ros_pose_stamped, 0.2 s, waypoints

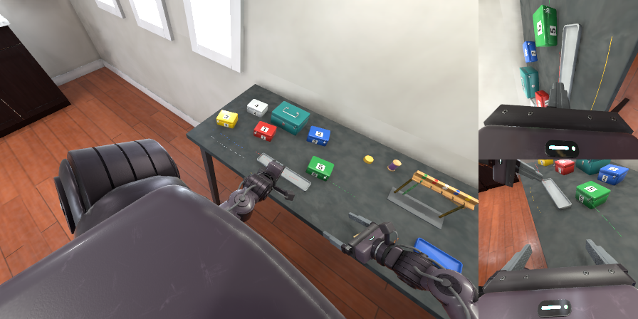R 500 14 904, 13 81 -57, 99 -15 0, 110. L 488 283 930, 79 19 -58, -58 -8 -81, 0. Camera 102 56 1573, 38 46 -80, 77 -64 0
right_pose: {position: {x: 0.5004, y: 0.0136, z: 0.9039}, orientation: {x: -0.672, y: -0.577, z: -0.353, w: 0.302}}
right_gripper: {position: 0.1100}
left_pose: {position: {x: 0.4884, y: 0.2833, z: 0.9301}, orientation: {x: -0.683, y: 0.569, z: -0.272, w: 0.368}}
left_gripper: {position: 0.0000}

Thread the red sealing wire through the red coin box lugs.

right_pose: {position: {x: 0.5003, y: 0.0139, z: 0.9040}, orientation: {x: -0.672, y: -0.577, z: -0.353, w: 0.302}}
left_pose: {position: {x: 0.4917, y: 0.3125, z: 0.9291}, orientation: {x: -0.689, y: 0.562, z: -0.262, w: 0.376}}
left_gripper: {position: 0.0009}
